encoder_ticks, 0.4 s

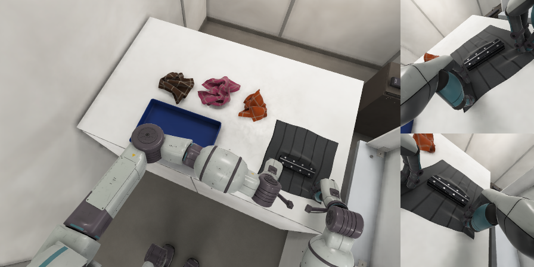R joints 43 38 5 110 38 -86 7, 700 -438 838, -1 0 -100, 100 4 -1, 0, tips 22 57 152, 32 64 155, 7 57 153. L joints 103 7 -90 97 38 -90 90, 683 -231 835, -2 0 -100, -100 0 2, 39, tips 20 -27 153, 31 -88 156, 6 -85 155. Torso joints 405. Base. Camera 404 -83 1847, 30 20 -93, 45 -89 -4
2541,2478,2104,3299,2483,1067,2124,0,22,57,152,32,64,155,7,57,153,3224,2123,1020,3150,2475,1024,3074,39,20,-27,153,31,-88,156,6,-85,155,405,0,0,2048

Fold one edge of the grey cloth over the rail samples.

2540,2478,2104,3299,2482,1068,2123,0,25,88,136,28,38,143,7,49,147,3225,2124,1017,3158,2476,1020,3080,43,22,-27,153,30,-89,154,6,-89,154,406,0,0,2048
